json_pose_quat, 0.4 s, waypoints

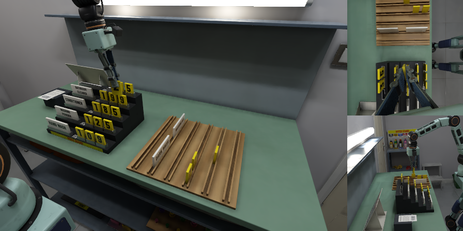R 495 58 256, 3 -17 -98, -97 -24 1, 7. Base. Camera -7 -391 505, 78 32 -53, 39 -92 1
{"arm": {"position": [0.495, 0.058, 0.256], "rotation": [0.059, 0.786, -0.612, 0.065], "gripper": 0.007}, "base": [0.000, 0.000, 0.000]}

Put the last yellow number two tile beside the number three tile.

{"arm": {"position": [0.571, 0.174, 0.250], "rotation": [0.063, 0.703, -0.706, 0.060], "gripper": 0.000}}
